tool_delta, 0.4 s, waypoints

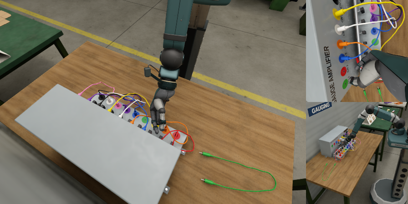R 16 460 197, 5 20 -98, -34 92 17, 15, tips 15 26 124, 15 68 125, 6 43 74. Camera 1447, -1 83 55, 100 1 0

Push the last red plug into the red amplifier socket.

R475485476500480476501t501499500i501501500m500500500
